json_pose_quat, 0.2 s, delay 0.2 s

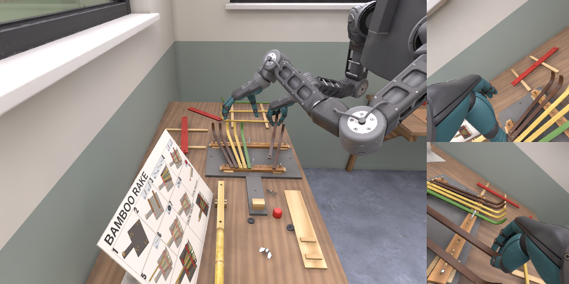R 367 -130 84, 0 -3 -100, 98 -22 1, 8, tips 15 36 124, 24 59 125, 6 59 125, -10 43 56. L 548 60 220, 0 0 -100, -100 0 0, 96, tips 15 12 123, 21 -106 124, 4 -106 125, -13 -107 122. Base. Camera 623 936 650, 3 -84 -54, -100 -3 0
{"right": {"position": [0.367, -0.130, 0.084], "rotation": [0.013, 0.781, 0.624, -0.009], "gripper": 0.008, "thumb": [0.015, 0.036, 0.124], "index": [0.024, 0.059, 0.125], "middle": [0.006, 0.059, 0.125], "ring": [-0.010, 0.043, 0.056]}, "left": {"position": [0.548, 0.060, 0.220], "rotation": [0.000, -0.707, 0.707, 0.000], "gripper": 0.096, "thumb": [0.015, 0.012, 0.123], "index": [0.021, -0.106, 0.124], "middle": [0.004, -0.106, 0.125], "ring": [-0.013, -0.107, 0.122]}, "base": [0.000, 0.000, 0.000]}

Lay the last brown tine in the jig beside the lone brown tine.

{"right": {"position": [0.366, -0.123, 0.064], "rotation": [0.011, 0.787, 0.617, -0.009], "gripper": 0.000, "thumb": [0.016, 0.051, 0.118], "index": [0.023, 0.052, 0.123], "middle": [0.006, 0.051, 0.121]}}
